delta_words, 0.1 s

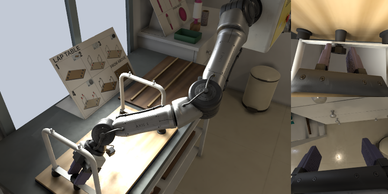R 568 735 1520, -38 91 20, 46 0 89, 94. L -213 687 497, -52 75 -40, 60 0 -80, 37. Base. Camera 760, 0 60 80, 100 -1 0

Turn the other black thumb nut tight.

R right 1 near 1 tipaway 0 L left 2 down 1 away 4 ccw 1 close 1 B500500500
